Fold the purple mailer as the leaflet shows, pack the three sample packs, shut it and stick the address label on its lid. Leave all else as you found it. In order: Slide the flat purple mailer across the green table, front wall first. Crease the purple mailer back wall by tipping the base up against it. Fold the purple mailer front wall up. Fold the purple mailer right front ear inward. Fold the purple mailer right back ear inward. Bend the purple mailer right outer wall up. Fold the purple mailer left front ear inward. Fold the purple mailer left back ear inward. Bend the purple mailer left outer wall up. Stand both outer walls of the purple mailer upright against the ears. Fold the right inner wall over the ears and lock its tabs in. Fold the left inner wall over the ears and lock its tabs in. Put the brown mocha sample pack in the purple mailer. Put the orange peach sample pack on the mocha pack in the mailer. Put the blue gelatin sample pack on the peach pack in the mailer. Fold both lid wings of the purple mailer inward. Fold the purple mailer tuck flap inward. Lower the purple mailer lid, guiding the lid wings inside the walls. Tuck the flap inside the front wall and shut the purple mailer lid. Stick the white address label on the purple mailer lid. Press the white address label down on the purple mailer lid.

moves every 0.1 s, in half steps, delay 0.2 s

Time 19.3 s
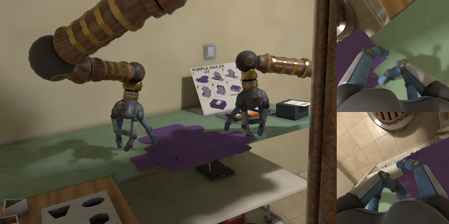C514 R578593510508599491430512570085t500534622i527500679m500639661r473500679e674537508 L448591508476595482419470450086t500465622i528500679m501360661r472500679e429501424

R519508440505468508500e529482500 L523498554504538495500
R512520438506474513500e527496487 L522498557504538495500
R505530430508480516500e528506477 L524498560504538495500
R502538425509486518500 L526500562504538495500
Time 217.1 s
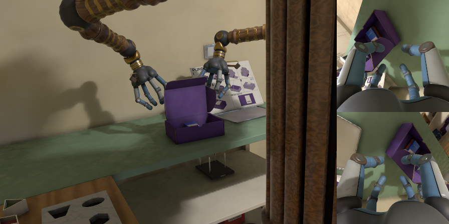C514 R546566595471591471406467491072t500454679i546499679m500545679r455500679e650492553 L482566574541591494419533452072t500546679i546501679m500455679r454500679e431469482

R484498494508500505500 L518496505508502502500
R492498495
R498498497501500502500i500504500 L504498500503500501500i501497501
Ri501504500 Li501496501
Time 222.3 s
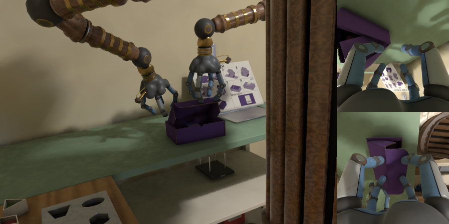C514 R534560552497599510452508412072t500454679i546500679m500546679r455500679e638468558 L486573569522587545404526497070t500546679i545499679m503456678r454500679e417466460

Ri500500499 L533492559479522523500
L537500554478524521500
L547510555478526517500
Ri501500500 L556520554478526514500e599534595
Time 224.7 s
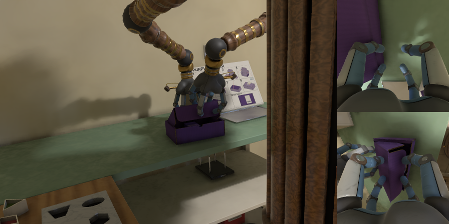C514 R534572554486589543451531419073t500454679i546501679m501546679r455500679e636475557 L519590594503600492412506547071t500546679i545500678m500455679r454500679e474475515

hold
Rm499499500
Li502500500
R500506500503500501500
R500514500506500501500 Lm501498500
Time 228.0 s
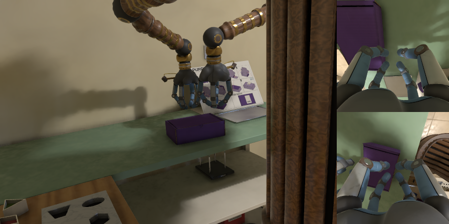C514 R546568553501599517476517404032t500473677i525500677m500525677r475500676e641466558 L516578591500600496412502547042t500532678i530500677m500470677r469500677e467465513

R597514540519472493500t500493504i510500505m500510505r491500505e572472490 L493488481503500501500
R595510534519470493500i514500507e571470485 L497494488
R592506529521470491500e566468484
R590502525521470491500e564468481
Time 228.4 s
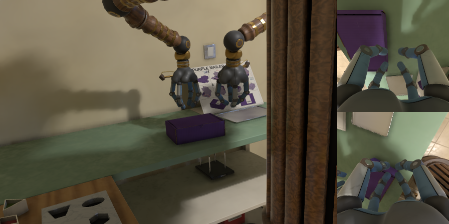C514 R567571562501595531499531405031t500473678i524500677m500524677r475500677e657460556 L514575586500600500412500547047t500534679i533500679m500467679r467500679e459460508

R590500521522470493500
R592500517522470493500
R592498517521470491500
R592500514521470491500
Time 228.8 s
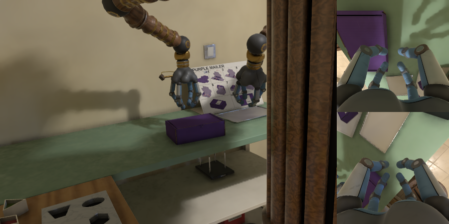C514 R585572568497590544519543412037t500472679i528500679m500528679r472500678e673452551 L514575586500600500412500547047t500534679i533500679m500467679r467500679e459460508

R593502512522470493500
R592502510522470493500
R593500507521470491500
R594500506521470491500
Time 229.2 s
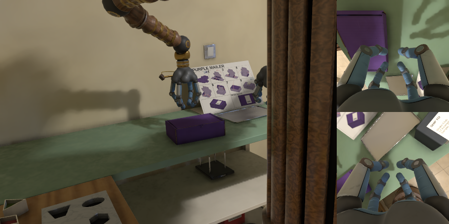C514 R607572573489581557544556429037t500472679i528500679m500528679r472500678e690447543 L514575586500600500412500547047t500534679i533500679m500467679r467500679e459460508

R593500504522470493500
R594500502520470494500
R594500499520470494500
R592500495522470493500e592514396
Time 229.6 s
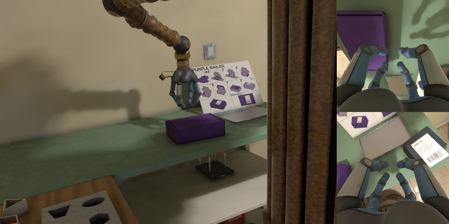C514 R628572575480573566561562450037t500472679i528500679m500528679r472500678e709444529 L514575586500600500412500547047t500534679i533500679m500467679r467500679e459460508

R591500494522470493500e592524381
R592498491520470494500e583528373
R592498491520472494500e574534367
R583498492518474495500
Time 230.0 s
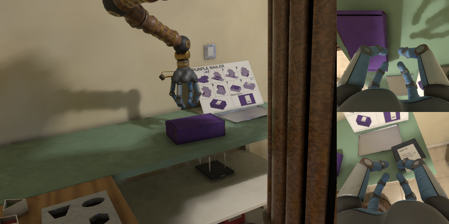C514 R648573574468564570573564475037t500472679i528500679m500528679r472500678e728445506 L514575586500600500412500547047t500534679i533500679m500467679r467500679e459460508

R568500492516478495500
R559498493514480496500
R546498494511484498500
R533498496508490497500
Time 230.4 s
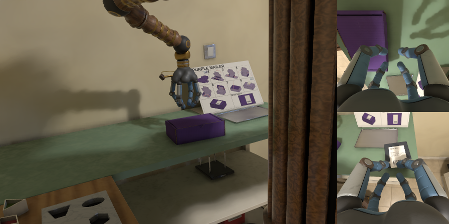C514 R664573572458557571579562497037t500472679i528500679m500528679r472500678e742452478 L514574586500600500412500547047t500534679i533500679m500467679r467500679e459460508

R519496497506494498500e506554439
R511496498506496501500e502544456
R512498497504496500500e501536464
R511498498e499526479
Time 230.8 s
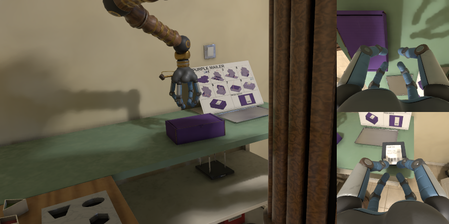C514 R671572572453554570579561506037t500472679i528500679m500528679r472500678e746464457 L514574586500600500412500547047t500534679i533500679m500467679r467500679e459460508

R503498498e500510496
Re500500507
Re500500507
Re500500507
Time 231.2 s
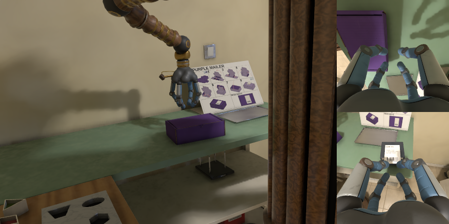C514 R673573572452553570579560508037t500472679i528500679m500528679r472500678e746469451 L514574586500600500412500547047t500534679i533500679m500467679r467500679e459460508

Re500500507
Re500500507 L498498497
Re500500507 L495496496
Re499506506
Re499506503
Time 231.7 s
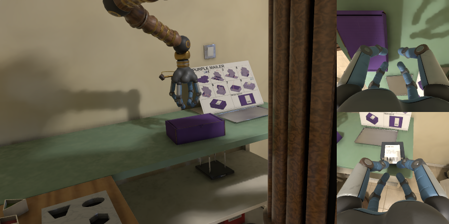C514 R673573572452553570579560508037t500472679i528500679m500528679r472500678e746469452 L514574586500600500412500547047t500534679i533500679m500467679r467500679e459460508

hold
hold
R498508501504500502500t500504500i496500500m500496500r503500501
R495520503510500505500t500504498i495500498m500494498r504500498
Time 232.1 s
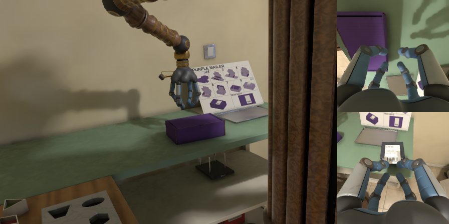C514 R673573572452553570579560508037t500472679i528500679m500528679r472500678e746469451 L514574586500600500412500547047t500534679i533500679m500467679r467500679e459460508

R493536507516500511500t500514493i480500490m500480490r519500490
R492550510521500515500t500502499i497500499m500497499r503500499
R486552516524500515500t500508496i488500494m500488494r513500494
R481546519524500515500t500514492i480500487m500480487r520500487
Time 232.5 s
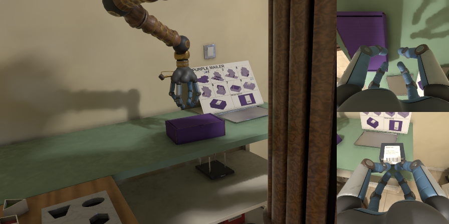C514 R672578573449544575576564514015t500481675i516500674m500516674r483500674e746471458 L514574586500600500412500547047t500534679i533500679m500467679r467500679e459460508

R477534524520500513500t500496502i504500502m500504502r496500502
R475522528516500511500t500500501i497501500m500497499r502501500
R477512527510502505500t500491506i513501507m500513507r487501508
R482504524504502502500t500494504
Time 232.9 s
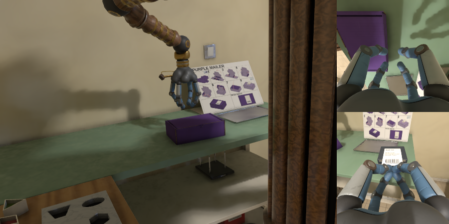C514 R668587579445525580568569525010t500483674i513499673m500513673r487499673e742487465 L514574586500600500412500547047t500534679i533500679m500467679r467500679e459460508

R486498519i510500505
R486496516
R490496511502500499500
R493496507
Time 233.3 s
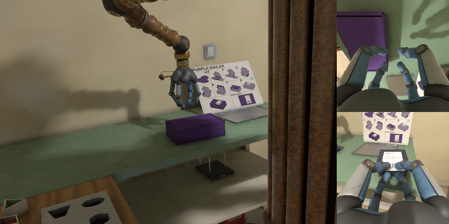C514 R664588584445521581567569527026t500477679i523500678m500523678r477500679e739494469 L514574586500600500412500547047t500534679i533500679m500467679r467500679e459460508

R497498502
hold
hold
hold
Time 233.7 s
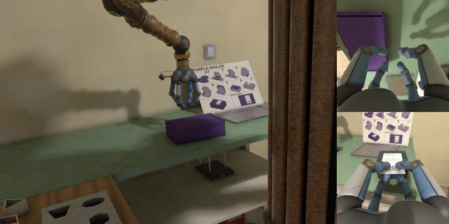C514 R663588586445521581567569528027t500477679i523500679m500524679r476500679e738495470 L514574586500600500412500547047t500534679i533500679m500467679r467500679e459460508

hold
hold
R495496496
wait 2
R499498498
hold
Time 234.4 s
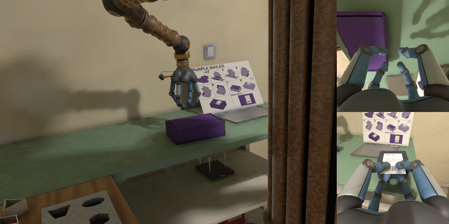C514 R663588586445521581567569528027t500477679i523500679m500524679r476500679e738495470 L514574586500600500412500547047t500534679i533500679m500467679r467500679e459460508

Rt500503500i497500500m500498500r503500500
Rt500505500i495500500m500496500r505500500
Rt500505500i495500500m500495500r506500500
Rt500505500i494500500m500495500r506500500
Rt500505500i494500500m500495500r506500500
Rt500505500i494500500m500495500r506500500
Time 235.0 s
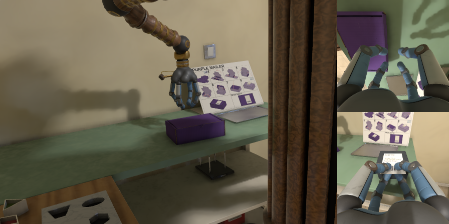C514 R663588586445521581567569528019t500482679i519500679m500520679r481500679e738495470 L514574586500600500412500547047t500534679i533500679m500467679r467500679e459460508

Rt500505500i494500499m500495500r506500499
Rt500506500i494500499m500495500r507500499
Rt500502499i498500499m500495499r507500499
Rt500500499i499500499m500494500r503500499
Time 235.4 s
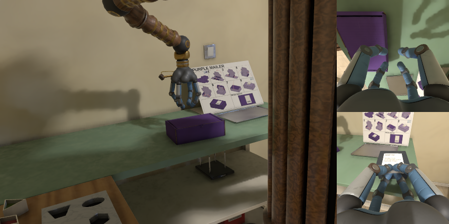C514 R663588586445521581567569528008t500487679i513500680m500515679r486500680e738495470 L514574586500600500412500547047t500534679i533500679m500467679r467500679e459460508

Rt500505497i494500497m500496497r506500496
Rt500510496i488500494m500491494r511500493
Rt500511495i487501493m500490493r514500492
Rm500489494
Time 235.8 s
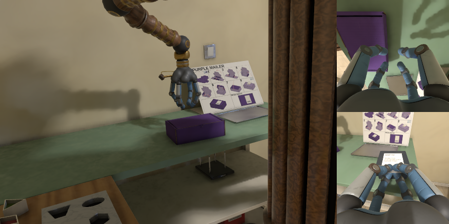C514 R663588586445521581567569528004t500488679i512500679m500512679r488500680e738495470 L514574586500600500412500547047t500534679i533500679m500467679r467500679e459460508

hold
Rt500508496
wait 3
Rt500509495i487499493m500487493r515500492
Rt500510494i486499492m500486492r516500491
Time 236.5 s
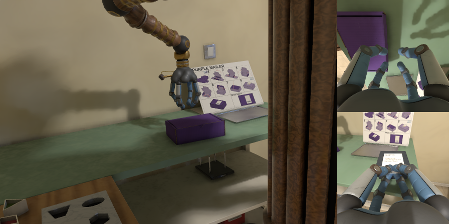C514 R663588586445521581567569528002t500489679i511500679m500512679r489500680e738495470 L514574586500600500412500547047t500534679i533500679m500467679r467500679e459460508

Rt500511494i484500491m500485491r517500490
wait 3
R500494496
R503490493
R505484490
R507476486
R510462479t500509494i487499492m499488492r515499491
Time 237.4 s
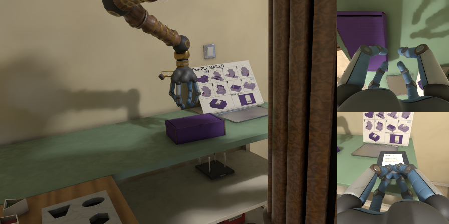C514 R663587586445521581567569528002t500490679i511501679m500512679r489500680e739494470 L514574586500600500412500547047t500534679i533500679m500467679r467500679e459460508

R513452475498500501500t500508496i489499494m499490494r512499493
R514454477497500499500
R509462480i489500494m499489494
R504478488
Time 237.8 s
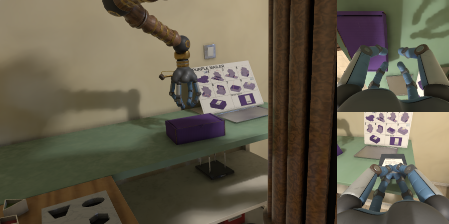C514 R666580582445521581567569527002t500490679i511501679m500512679r489500679e742488465 L514574586500600500412500547047t500534679i533500679m500467679r467500679e459460508

hold
hold
hold
R482490495
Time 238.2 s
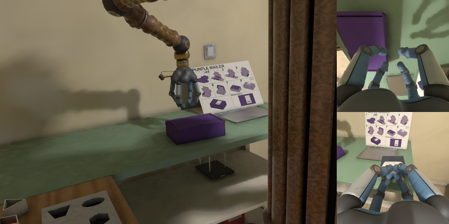C514 R667575580445522581567569526002t500490680i511501679m500512679r489501680e743482463 L514574586500600500412500547047t500534679i533500679m500467679r467500679e459460508

R463478490500502500500
R439464487499506498500e496536457
R421456484499508498500e494548449
R417456482499508498500e490550462
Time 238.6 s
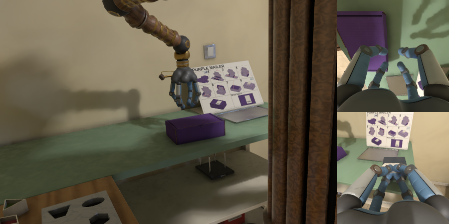C514 R663574579446522581567569526002t500490680i511501679m500512679r489501680e743484460 L514574586500600500412500547047t500534679i533500679m500467679r467500679e459460508

R423460483500506500500e495516508
R421466484500506500500e501480564
R411470483499506498500e495478589
R403472482497508499500e486496592
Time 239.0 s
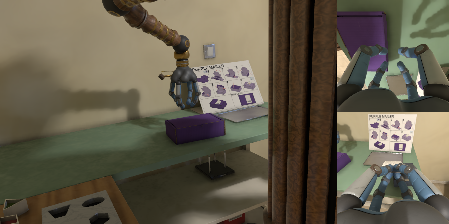C514 R647565576451524584569569521002t500490680i511501679m500512679r489501680e742491453 L514574586500600500412500547047t500534679i533500679m500467679r467500679e459460508

R398476478497510499500e477516591
R395480477499510498500
R395486477499508498500
R396492479499508498500
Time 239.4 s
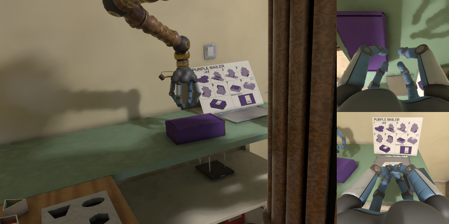C514 R627559573456525586571569516002t500490680i511501679m500512679r489501680e740490472 L514575586500600500412500547047t500534679i533500679m500467679r467500679e459460508

R396496479499510498500e434588571
R396504479497510499500e423600561
R396510479498508501500e411602555
R396516479500508500500e402604544
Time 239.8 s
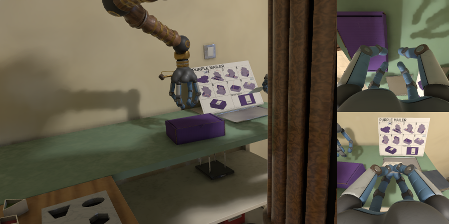C514 R605558569462527588573568510002t500490680i511501679m500512679r489501680e728504489 L514574586500600500412500547047t500534679i533500679m500467679r467500679e459460508

R398524478499510498500e395604532
R401528478497508499500e391598523
R401524478497506499500t499508495m499488493r514500492e393588514
R403518479496504498500e394576509
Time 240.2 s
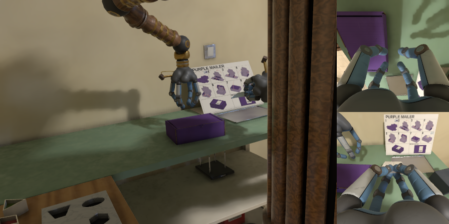C514 R583562565468528590573568504002t500490680i511501679m500512679r489501680e708527499 L514574586500600500412500547047t500534679i533500679m500467679r467500679e459459508

R405510478493502497500t499509494i487500492m499486492r515500491e397564507
R407504477492500498500t499510494i485500491m499485491r516500490e401558502
R407500474492500498500t499511494m499484491r517500490e400552495
R408500476492500498500t499511494m499485491e400548488
